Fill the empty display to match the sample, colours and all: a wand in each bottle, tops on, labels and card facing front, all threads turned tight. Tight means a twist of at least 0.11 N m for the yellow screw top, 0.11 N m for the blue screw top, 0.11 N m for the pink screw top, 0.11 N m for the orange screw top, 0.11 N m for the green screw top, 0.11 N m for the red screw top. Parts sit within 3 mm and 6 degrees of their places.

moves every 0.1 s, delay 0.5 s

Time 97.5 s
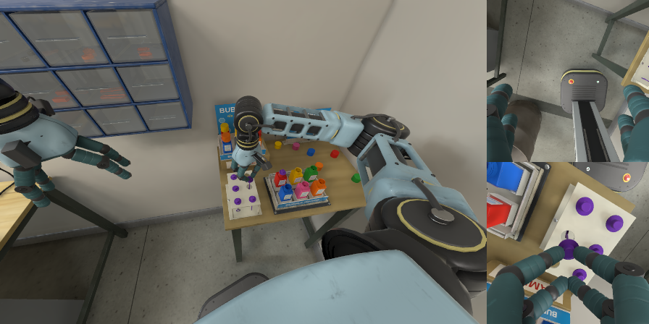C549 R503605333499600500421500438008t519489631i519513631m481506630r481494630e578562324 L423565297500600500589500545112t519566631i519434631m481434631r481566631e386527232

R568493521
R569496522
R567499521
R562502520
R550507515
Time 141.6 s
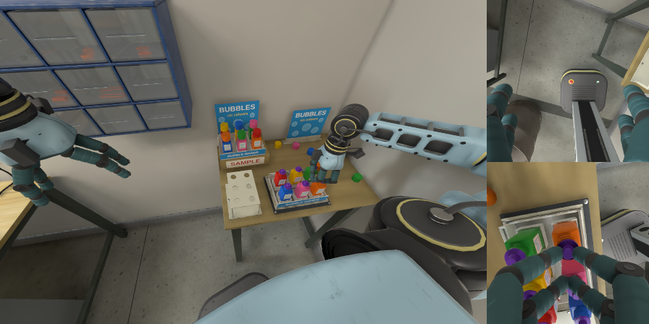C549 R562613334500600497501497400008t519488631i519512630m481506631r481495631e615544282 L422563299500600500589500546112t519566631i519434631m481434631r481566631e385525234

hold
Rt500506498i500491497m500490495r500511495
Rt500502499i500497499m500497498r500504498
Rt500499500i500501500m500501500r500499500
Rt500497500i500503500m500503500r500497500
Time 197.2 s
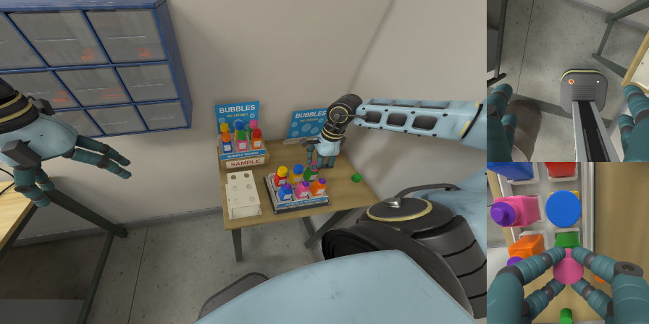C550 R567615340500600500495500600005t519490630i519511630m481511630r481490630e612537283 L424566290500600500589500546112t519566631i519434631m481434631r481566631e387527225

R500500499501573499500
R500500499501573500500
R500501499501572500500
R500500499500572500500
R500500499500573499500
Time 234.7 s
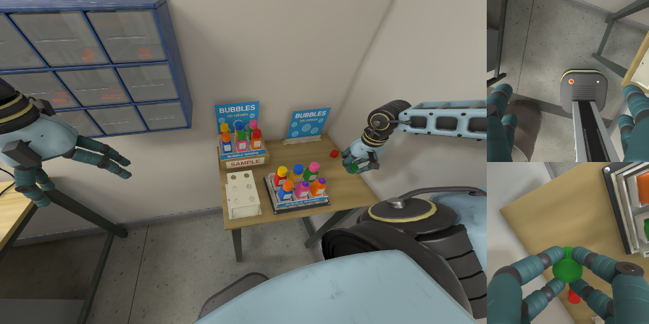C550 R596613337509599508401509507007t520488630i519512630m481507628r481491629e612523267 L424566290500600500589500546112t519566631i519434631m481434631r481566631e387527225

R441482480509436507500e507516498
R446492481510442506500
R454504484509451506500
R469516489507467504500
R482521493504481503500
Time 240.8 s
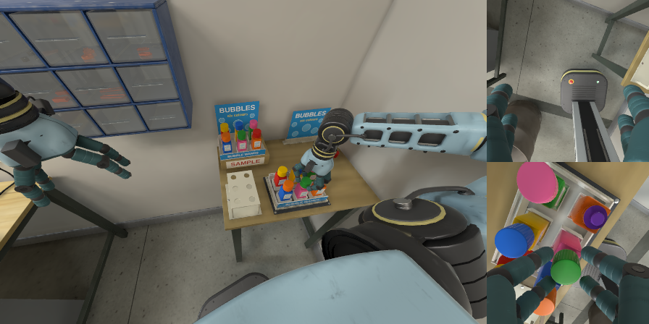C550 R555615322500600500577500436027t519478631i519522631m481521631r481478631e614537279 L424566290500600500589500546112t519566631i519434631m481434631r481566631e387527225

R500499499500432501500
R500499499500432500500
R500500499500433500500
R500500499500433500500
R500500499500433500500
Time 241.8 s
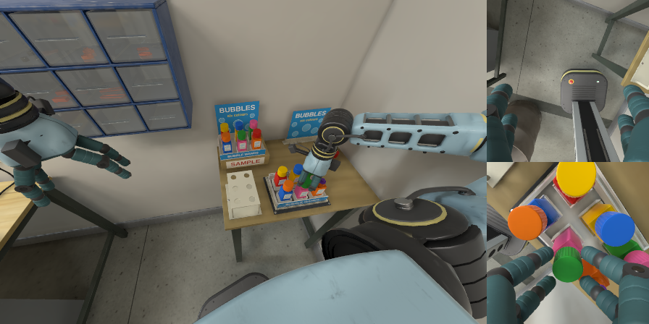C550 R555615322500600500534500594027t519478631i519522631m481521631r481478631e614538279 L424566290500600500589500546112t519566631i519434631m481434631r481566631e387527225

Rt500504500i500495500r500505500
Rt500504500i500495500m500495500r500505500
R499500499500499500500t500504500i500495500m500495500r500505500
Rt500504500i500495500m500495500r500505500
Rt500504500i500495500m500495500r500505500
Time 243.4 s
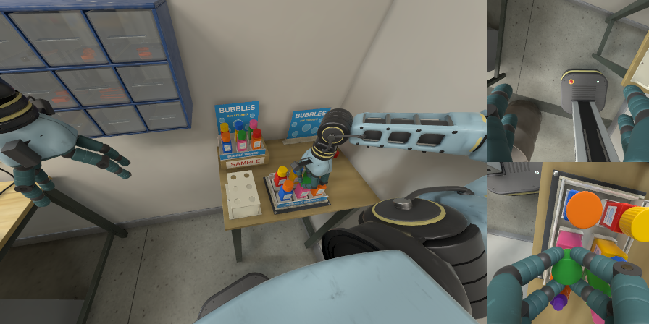C550 R555615322500600500462500592004t519489629i519510630m481509629r481490630e614538279 L424566290500600500589500546112t519566631i519434631m481434631r481566631e387527225

R500501499501571500500
R500501499501572500500
R500500499500572500500
R500500499500573500500
R500500498500573500500
R500500498501573499500
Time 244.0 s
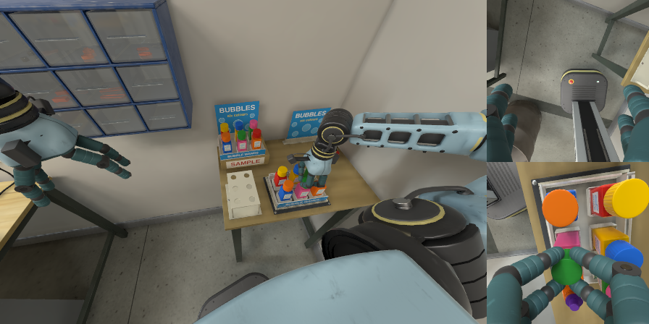C550 R555615322500600500516500599004t519489629i519509630m481509629r481490630e614537279 L424566290500600500589500546112t519566631i519434631m481434631r481566631e387527225

R500500498501572499500
R500501499500572499500
R500501499500572500500
R500501499500573500500
R500501499501573500500
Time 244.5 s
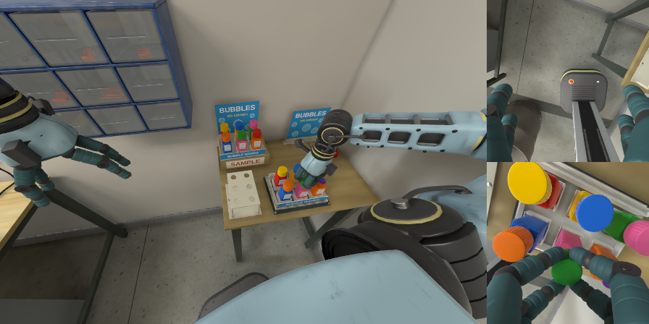C550 R555615322500600500593500537004t519489629i519509630m481509629r481490630e614536279 L424566290500600500589500546112t519566631i519434631m481434631r481566631e387527225

R500501499501573499500
R500500499500573499500
R500500499500572500500
R501501499500572500500
R501501499500572500500
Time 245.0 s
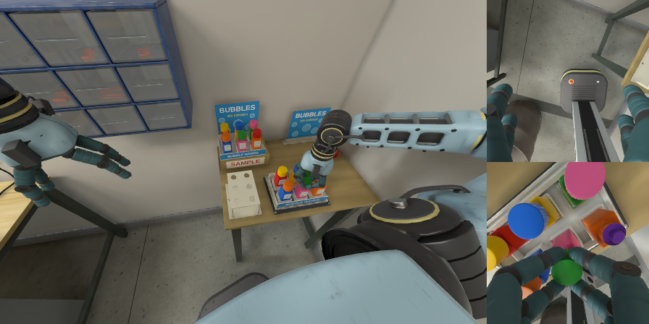C550 R555615322500600500580499440004t519489629i519509630m481509629r481490630e613536280 L424566290500600500589500546112t519566631i519434631m481434631r481566631e387527225

R501500499500573499500
R501500499500573499500
R501500499500573499500
R500501499500573500500
R500500498500564500500t499506498i500487494m500489495r500513494
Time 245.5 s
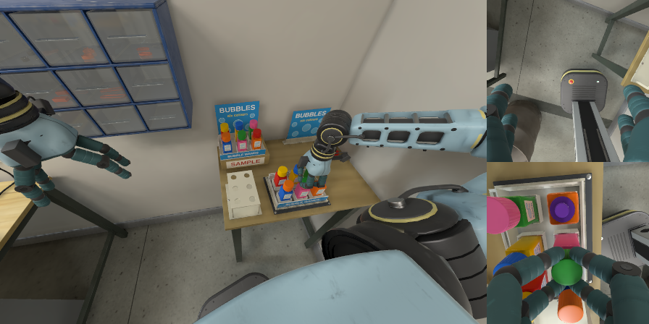C550 R555616322500600500490500401004t519489629i519509630m481509629r481490630e613535280 L424566290500600500589500546112t519566631i519434631m481434631r481566631e387527225

R500500498500543500500t499500500i500495497m500496498r500505498
Rt499493501i500506500m500507501r500494500
R500500499500507500500t500490502i500512501m500512502r500489502
Rt500490502i500512502m500513502r500488502
R500500499t500494501i500511501m500512501
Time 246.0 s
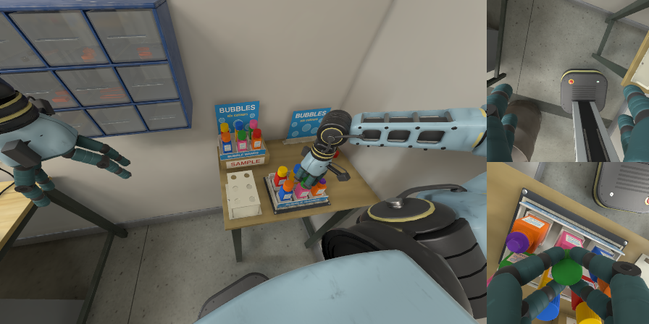C550 R555616322500600500409500458004t519489629i519509630m481509629r481490629e613534280 L424566290500600500589500546112t519566631i519434631m481434631r481566631e387527225

R500499499t500498500i500504500m500505500r500496500
R500496499m500501500r500499500
R500495499500491500500t500501500i500499500m500498500
R500495499500470500500i500499500
R500497499500449500500
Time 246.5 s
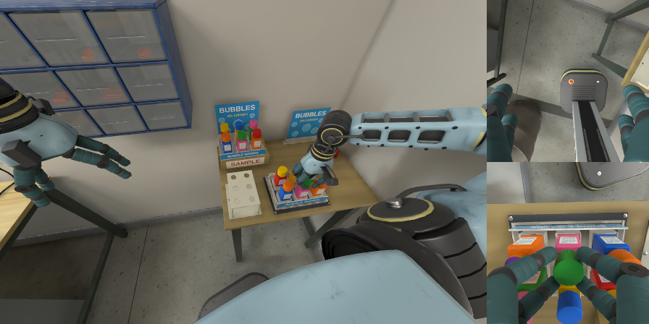C550 R555616322500600499401500484025t519479631i519520631m481520631r481480631e613534280 L424566290500600500589500546112t519566631i519434631m481434631r481566631e387527225

R500498499500435500500
R500499499500429500500
R500499499500428500500
R500500499500427500500
R500500499500428500500
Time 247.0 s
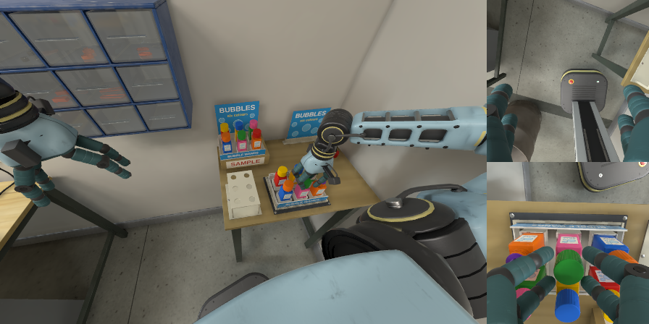C550 R555615322500600499405500468028t519478631i519522631m481522631r481478631e613534280 L424566290500600500589500546112t519566631i519434631m481434631r481566631e387527225

R500500498500428500500
R500499498500428500500
R500499498500427500500
R500499499500427501500
R500499499500427501500
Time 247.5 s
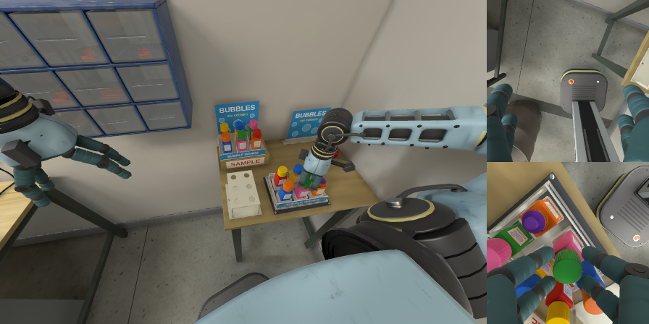C550 R555614322501600499476500403027t519478631i519522631m481521631r481478631e613534280 L424566290500600500589500546112t519566631i519434631m481434631r481566631e387527225

R500499499500428501500
R500499499500428500500
R500500499500428500500
R500500499500427500500
R500500499500427500500
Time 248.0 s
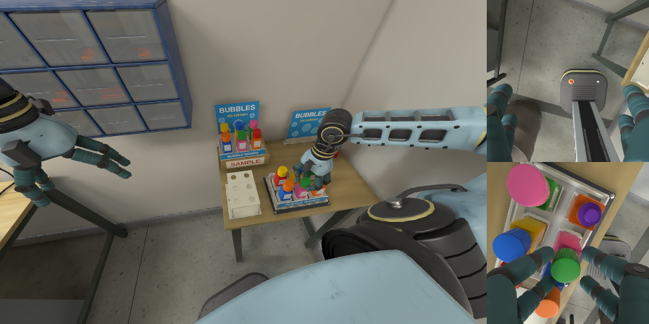C550 R555615322501600500571499430027t519478631i519522631m481521631r481478631e613534280 L424566290500600500589500546112t519566631i519434631m481434631r481566631e387527225

R500499499500427500500
R500499499500428500500
R500499499500428500500
R500500499499428500500
R500500499499427500500
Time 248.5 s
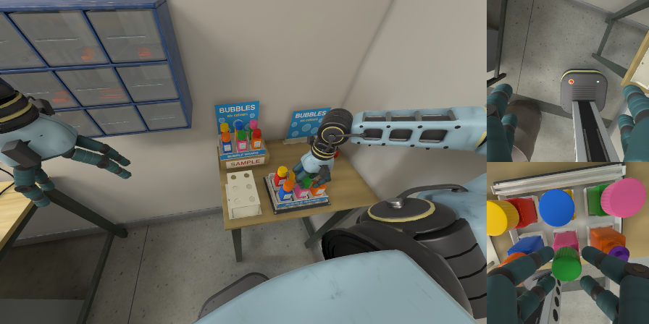C550 R555615322500600500597500525027t519478631i519522631m481521631r481478631e613534280 L424566290500600500589500546112t519566631i519434631m481434631r481566631e387527225

R500500499499427500500
R500499498500436501500t500506500i500495500m500495500r500505500
R500499498500457501500
Rt500506500m500495500r500505500
Rt500506500i500495500m500495500r500505500
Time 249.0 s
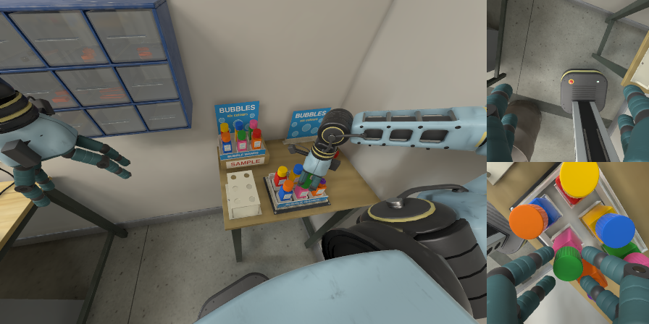C550 R555615322501600500529500596027t519478631i519522631m481521631r481478631e613534280 L424566290500600500589500546112t519566631i519434631m481434631r481566631e387527225

Rt500506500m500495500r500505500
Ri500495500m500495500r500505500
Rt500502500i500499500m500499500r500501500
R500500499t500505497i500493497m500494497r500506497
Rt500509496i500488495m500488495r500511495
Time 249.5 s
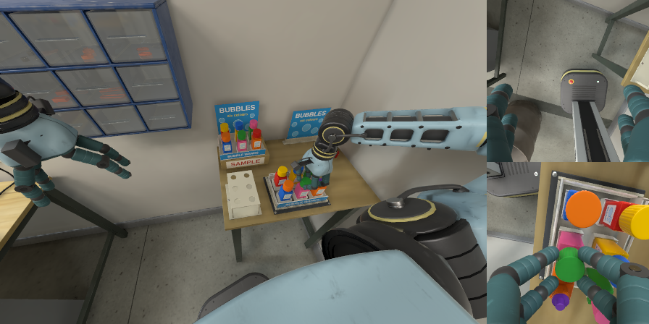C550 R555615322500600500462500592016t519485631i519518631m481517631r481483631e613534279 L424566290500600500589500546112t519566631i519434631m481434631r481566631e387527225

R500501499t500511495i500485494m500485494r500514494
Rt500508497i500489496m500489496r500509497
R500501499r500507497
Rm500491496
R500501499
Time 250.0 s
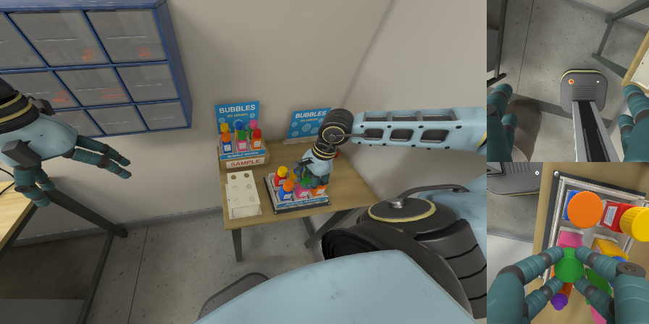C550 R555615322500600500461500592008t519489631i519514631m481513631r481489630e613534279 L424566290500600500589500546112t519566631i519434631m481434631r481566631e387527225

Rt499508496i500487494m500489495r500509496
Rt499509496i500486494m500488495r500510496
R500501499500509500500t499510496i500484493m500486494r500512495
R500500499500530500500
R500500499500551500500
R500501498500566499500
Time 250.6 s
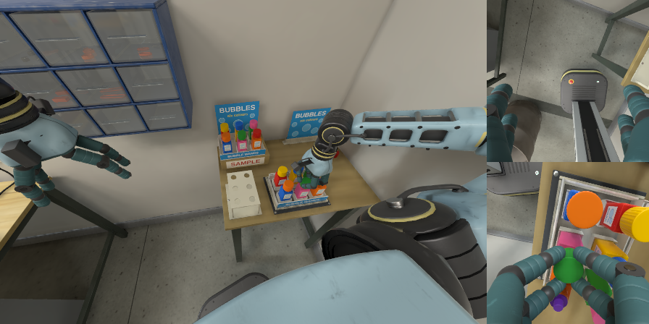C550 R555615322500600500461500592007t519490630i519513630m481511630r481490630e613534280 L424566290500600500589500546112t519566631i519434631m481434631r481566631e387527225

R500501498500571499500
R500500499501573499500
R500500499501573500500
R501500499501573500500
R501501499500573500500
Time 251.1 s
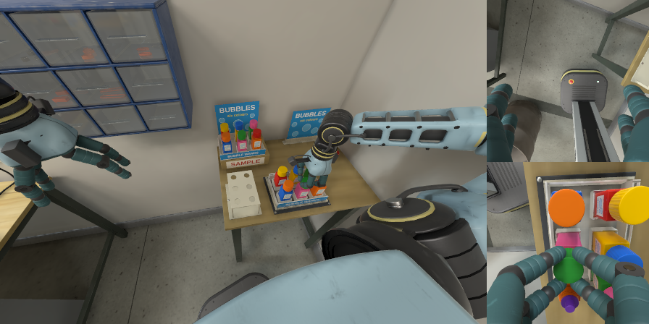C550 R555615322500600500505500600005t519491630i519512630m481510630r481491630e613534280 L424566290500600500589500546112t519566631i519434631m481434631r481566631e387527225

R501501499500573500500
R500500499500573499500
R500500499500573499500
R500500498500573499500
R501500498501573499500
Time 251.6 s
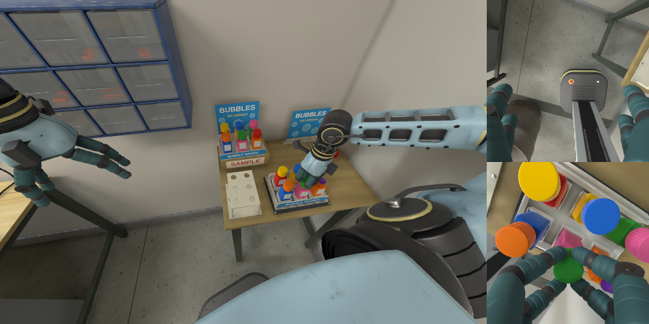C550 R555615322500600500589500546005t519491630i519512630m481510630r481491630e612533280 L424566290500600500589500546112t519566631i519434631m481434631r481566631e387527225

R501500498501573499500
R501500499501573500500
R500501499500573500500
R500500499500573500500
R500500499500573500500
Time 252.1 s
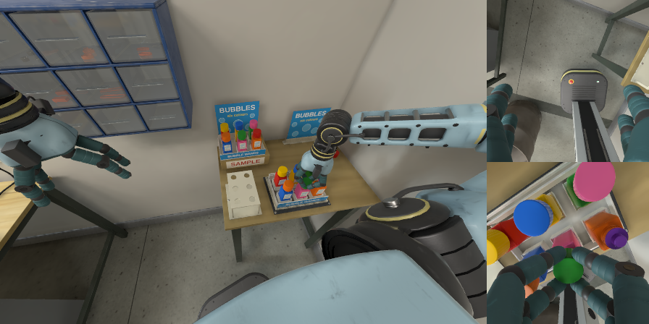C550 R555615322501600500585499447005t519491630i519512630m481510630r481491630e612532280 L424566290500600500589500546112t519566631i519434631m481434631r481566631e387527225

R500500499500573500500
R500501499500571500500
R500500499500565499500
R500500498500558499500
R500500498500551500500
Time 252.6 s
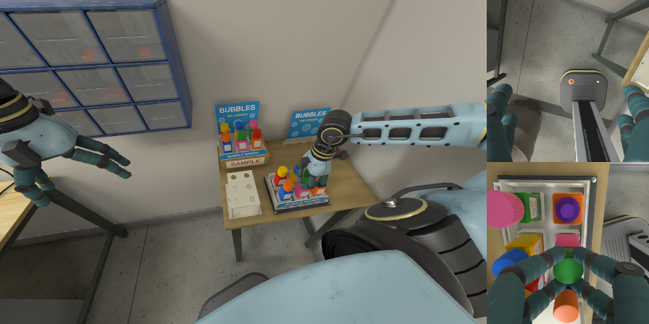C550 R555615322500600500498500400005t519491630i519512630m481510630r481491630e612531280 L424566290500600500589500546112t519566631i519434631m481434631r481566631e387527225

R501500498500546500500t499509496i501488494m501488494r501509496
R501501498500542500500t499510495i501487493m501487493r501510495
R501500499500536500500t499512495i500485494m500485493r500513494
R500499499500492500500
Ri500486494
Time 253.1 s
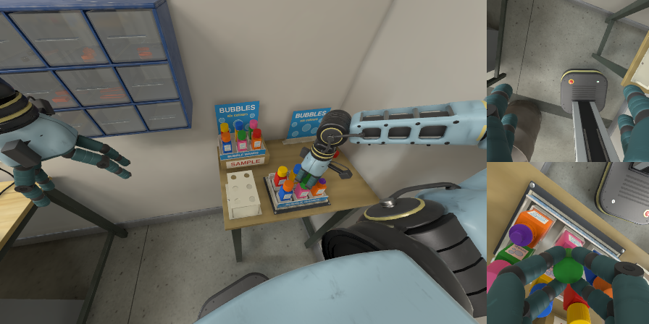C550 R555615322501600500420500439005t519490631i519511630m481510630r481491629e611530281 L424566290500600500589500546112t519566631i519434631m481434631r481566631e387527225

hold
hold
hold
R500499499500494500500t499509496i500486493m500489495r500510495
R500499499500489500500t499502498i500492496m500496498r500503498
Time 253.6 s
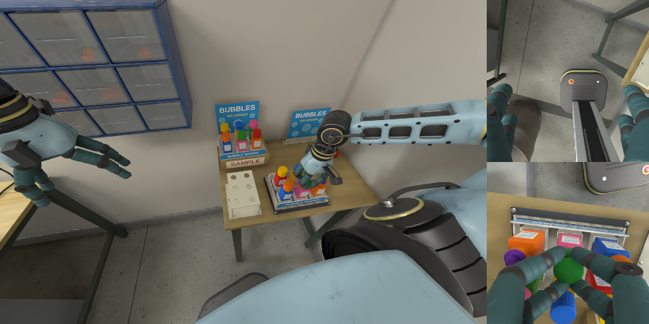C550 R555616322500600500409500459003t520492630i519511630m481508629r481494629e611529281 L424566290500600500589500546112t519566631i519434631m481434631r481566631e387527225

R500499499500484500500t499493500i500503500m500507501r500492501
R500499499500482500500t499487501i500509501m500513502r500487502
R500499499500480500500t499487501i500510501m500515502r500486502
R500499498500480500500t499491501i500507501m500516503r500489502
R500500498500480500500t499498501m500509502r500496501
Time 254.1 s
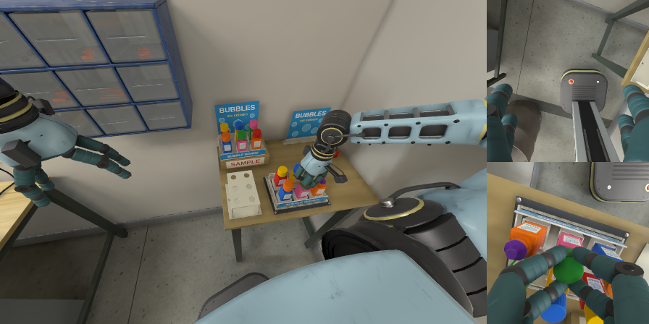C550 R555615322500600499414500450004t520492630i519512630m481507629r481493629e611529281 L424566290500600500589500546112t519566631i519434631m481434631r481566631e387527225

R500498499500482500500t499500500i500501500m500502500
R500489499500487500500t500501500i500499500m500498500
R500476499501492500500t500499500i500501500m500500499r500498500
R501460499501496500500m500501500r500498500
R502447500500495501500i500501500m500501500
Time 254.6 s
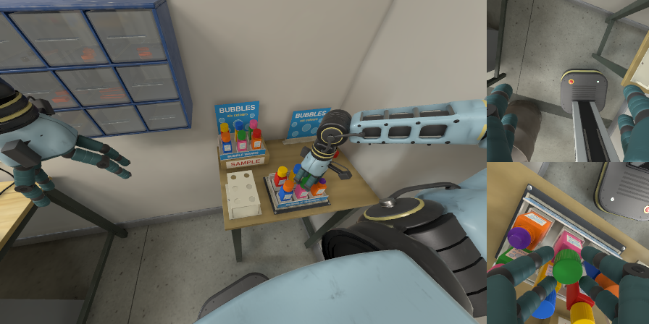C550 R555615322501600499430500428028t519478631i519522631m481523631r481478631e611530281 L424566290500600500589500546112t519566631i519434631m481434631r481566631e387527225

R508437505500488500500
R515436510499478500500
R526455518499462500500
R536481524499448501500
R543511530499439501500
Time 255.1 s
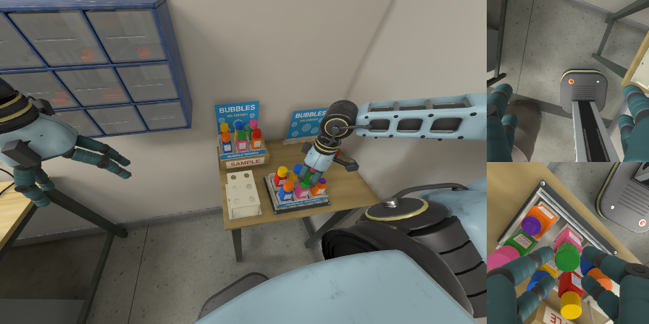C550 R555605322500600500440500420029t519478631i519523631m481523631r481477631e611526276 L424566290500600500589500546112t519566631i519434631m481434631r481566631e387527225

R546531534500436500500
R546542538501437500500
R547545541501439499500
R546544545501442499500
R546543548502445499500
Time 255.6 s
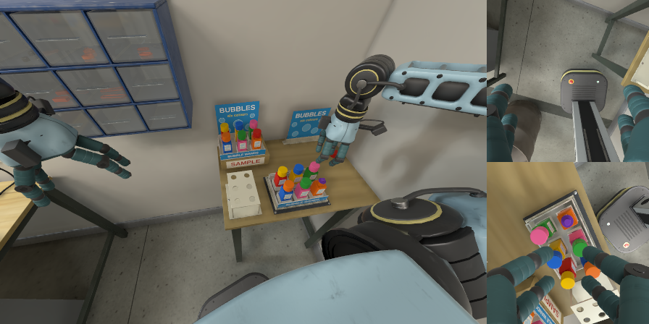C549 R565589336499600499489499401029t519477631i519523631m481523631r481477631e612526276 L423565297500600500589500545112t519566631i519434631m481434631r481566631e386527233

R545541550502447499500
R545539552502449499500
R545538553502451499500
R544537553502452499500
R540534549502456499500
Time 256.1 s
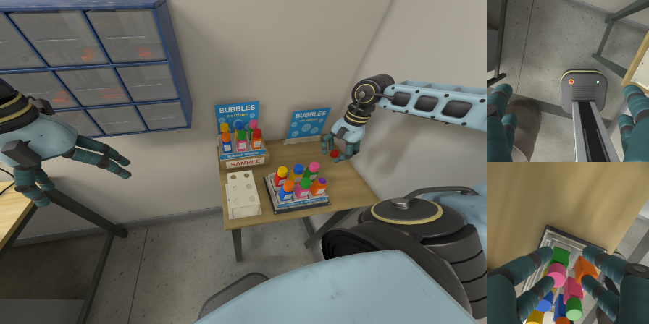C550 R584607347499600498568499427030t519477631i519523631m481523631r481477631e614536279 L424566290500600500589500546112t519566631i519434631m481434631r481566631e387527225

R536531543502461499500
R527525533501470499500
R519518522501478498500
R510510512501487498500
hold
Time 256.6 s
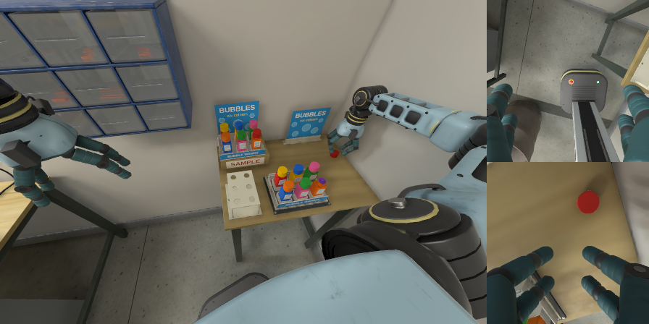C550 R602622369499600499599501488030t519477631i519523631m481523631r481477631e608555294 L424566290500600500589500546112t519566631i519434631m481434631r481566631e387527225

hold
hold
hold
hold
R499505499t500503499i500496499m500497499r500503499
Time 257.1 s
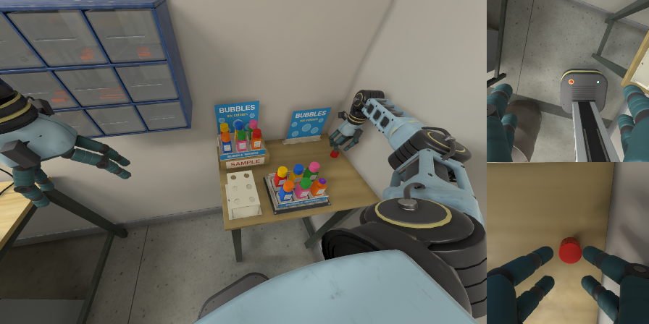C550 R610629379499600499598501518030t519477631i519523631m481523631r481477631e598566304 L424566289500600500589500546112t519566631i519434631m481434631r481566631e387527225

R499511499t500507498i500490498m500491498r500509498
R499517499t500503499i500497499m500497499r500503499
R500519499501500499500t500506499i500492498m500492498r500509498
R500518499t500498501i500502501m500502501r500499501
R500515499t500502501i500498501m500498501r500502501
R500510498t500502501i500498501r500502501
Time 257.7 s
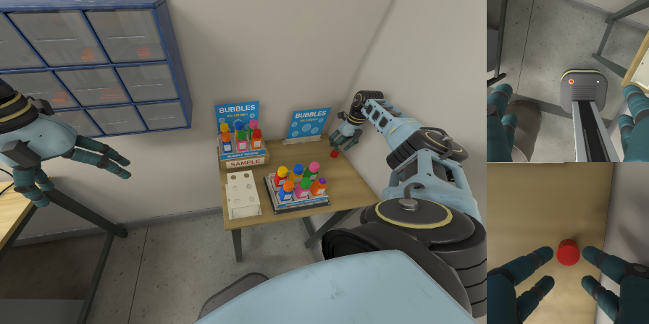C550 R610630379500600499598500518026t519479631i519521631m481522631r481478631e598566304 L424566290500600500589500546112t519566631i519434631m481434631r481566631e387527225

Rt500504501m500497501r500503501
Rt500505500i500496500m500497500r500504500
Rt500505500i500496500m500496500r500504500
Ri500501500m500496500r500504500
Rt500503499i500496499m500496499r500504499
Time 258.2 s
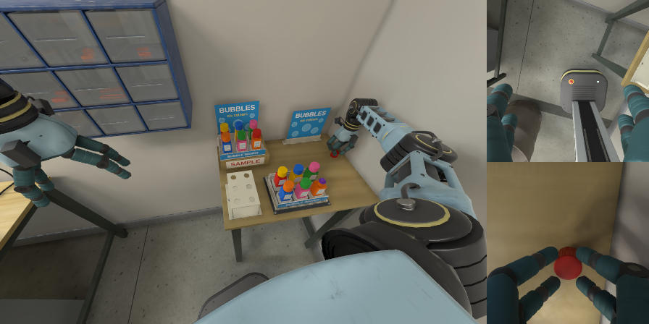C550 R610637379501600500598500518017t519483631i519516631m481517630r481483631e596569305 L424566290500600500589500546112t519566631i519434631m481434631r481566631e387527225

Rt500507497i500489496m500490496r500510496
Rt500509495i500483493m500485493r500515493
Rt500507497i500488495m500488495r500511495
R499497499
R499489498m500490496
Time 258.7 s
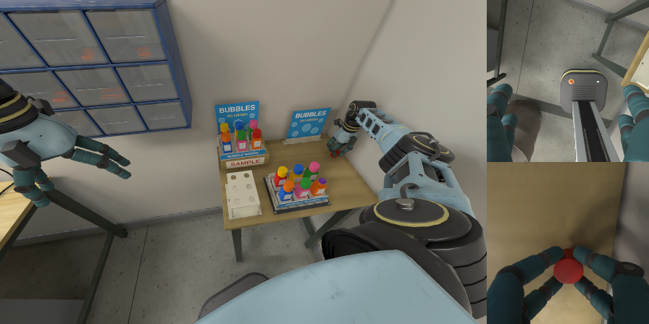C550 R610638379501600500598499519010t519488632i519514631m481514631r481487631e596569305 L424566290500600500589500546112t519566631i519434631m481434631r481566631e387527225

R498480496500498500500
R492470487500491500500
R484464475500481500500
R474463460500469500500t499506497i500490495m500488495r500513494
R465464447500460501500t499507497i500488494m500487494r500515493
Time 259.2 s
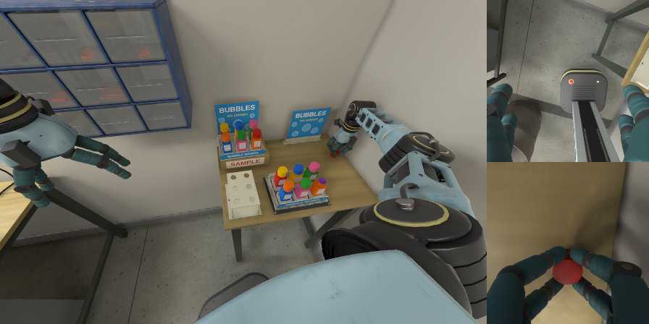C550 R610638380501600500598499519002t519491630i519510630m481512630r481488631e597569305 L424566290500600500589500546112t519566631i519434631m481434631r481566631e387527225

R460467439499454501500t499508496i500486493m500485493r500516492e526438458
R458468436498452501500
R458469436497451501500
R459470436497452501500
R459470437498452502500
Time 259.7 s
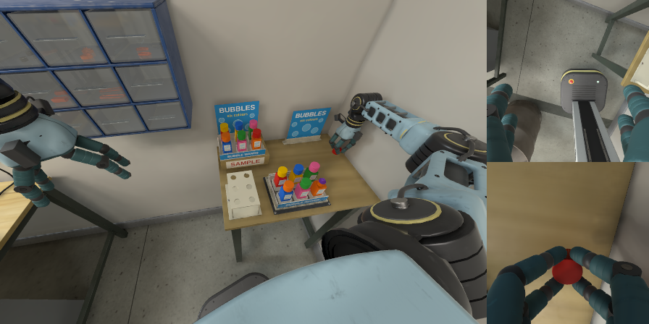C550 R605626372502600502592498540002t519492630i519510630m481512630r481488631e609555293 L424566289500600500589500546112t519566631i519434631m481434631r481566631e387527225

R460470438498452502500
R463473442498455501500
R467479449498460501500
R476493463498471501500
R485505476498482501500
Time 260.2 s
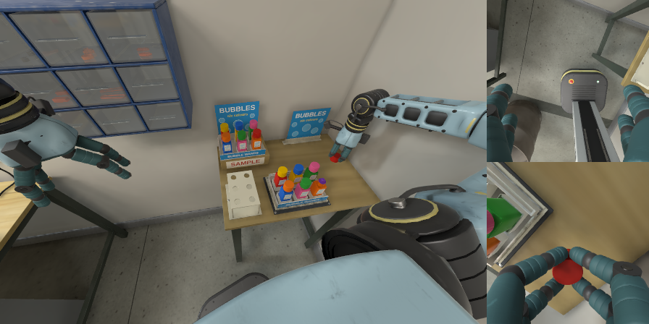C550 R588613347502600502546498589001t519493629i519509629m481512630r481488630e614533276 L424566290500600500589500546112t519566631i519434631m481434631r481566631e387527225

R492509488499491501500
Rt499505498i500489495m500488495r500513494
Rt499503499i500492497m500490496r500511496
hold
hold
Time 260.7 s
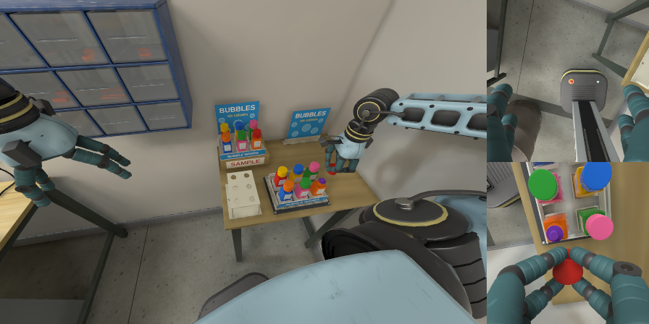C550 R575605327500600501492499600001t519493629i519509629m481512630r481488630e614526265 L424566290500600500589500546112t519566631i519434631m481434631r481566631e387527226

R499500499
R497501499
R495502498500500499500
R494503498
R494503498
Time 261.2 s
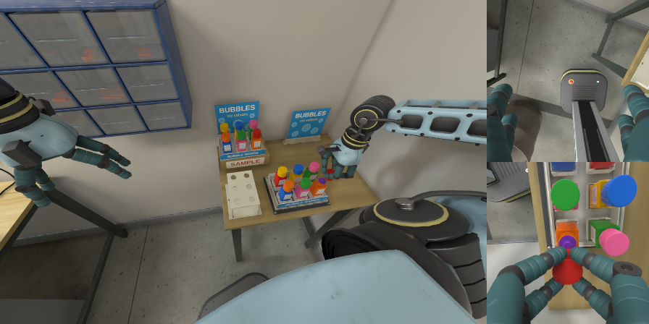C550 R573607325500600501487499599002t519492630i519510630m481512630r481488631e614526265 L424566290500600500589500546112t519566631i519434631m481434631r481566631e387527225

R494503498500500499500
R494504498
R495505498
R496506499
R498506499
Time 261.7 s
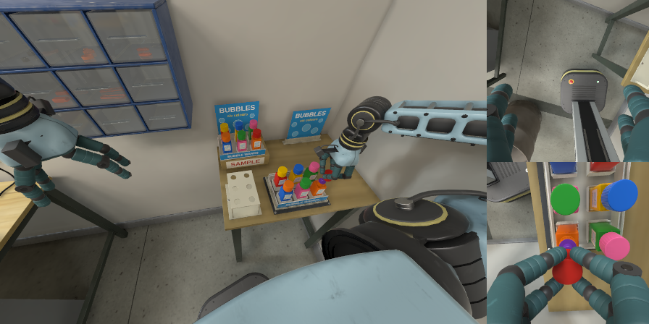C550 R572609325500600500487500599002t519492630i519510630m481512630r481488631e614527267 L424566290500600500589500546112t519566631i519434631m481434631r481566631e387527225

R499506499
R500507498
R500507498501500500500
R500507499
R500506499
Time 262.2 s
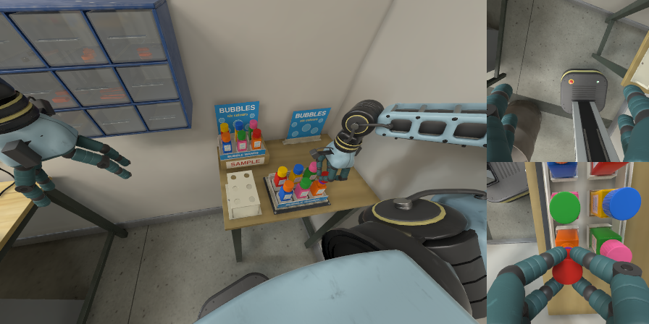C550 R570611325501600500487500599002t519492630i519510630m481512630r481488631e614528269 L424566290500600500589500546112t519566631i519434631m481434631r481566631e387527225

R500506499
R500505499
hold
Rt500505498i500491496r500512495
R500499499t500507497i500488494m500487494r500515493
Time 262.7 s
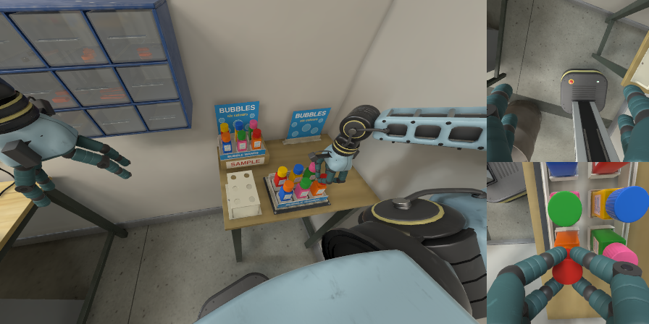C550 R570614325501600501487499599002t519492630i519510630m481512630r481488631e614528270 L424566290500600500589500546112t519566631i519434631m481434631r481566631e387527225

hold
Rt499506497
hold
hold
hold
R500500499500510500500t499503499i500492497m500491497r500511496
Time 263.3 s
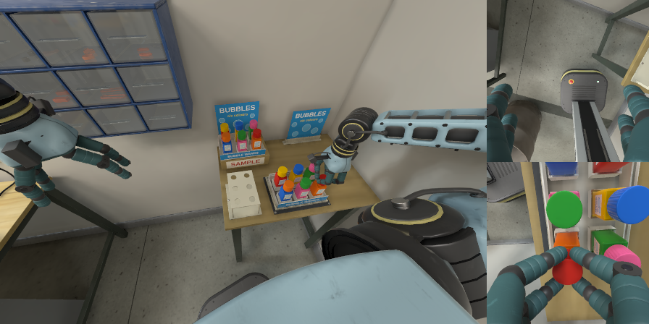C550 R570615325501600501487499599001t520492629i519509629m481512630r481488630e614529271 L424566290500600500589500546112t519566631i519434631m481434631r481566631e387527225

R500500499500532500500
R500500499500553500500m500490496
R500501498501566500500t499505498i500491496m500489495r500512495
R500501499501571501500t499506497i500489495m500487494r500514494
R500500499501572501500t499507497i500487494m500486494r500515493
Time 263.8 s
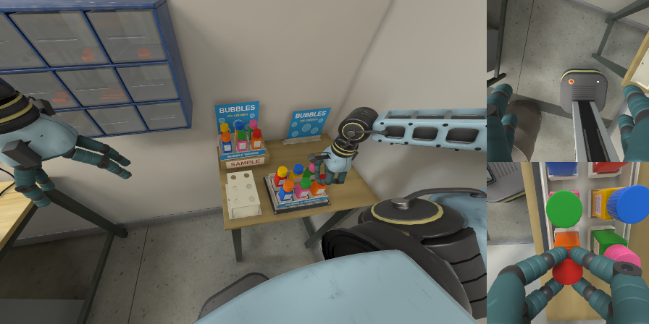C550 R570615325501600501489499599001t519492629i519509629m481512630r481488630e614528271 L424566290500600500589500546112t519566631i519434631m481434631r481566631e387527225

R500500499501573501500m500485493r500516492
R500500499501573500500
R500500499501573500500i500487494r500516493
R500500499501573500500
R500500499501572501500
